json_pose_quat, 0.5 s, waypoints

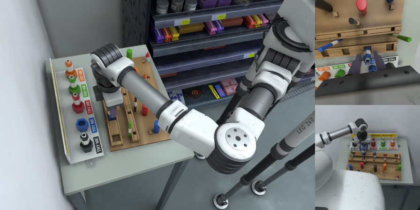R 729 -66 76, 0 1 -100, -10 99 1, 36. Base. Camera 787 392 776, -25 -52 -82, -95 28 11
{"arm": {"position": [0.729, -0.066, 0.076], "rotation": [0.002, 0.053, -0.999, -0.004], "gripper": 0.036}, "base": [0.000, 0.000, 0.000]}

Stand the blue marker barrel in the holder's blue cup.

{"arm": {"position": [0.729, -0.066, 0.079], "rotation": [0.001, 0.052, -0.999, -0.003], "gripper": 0.009}}
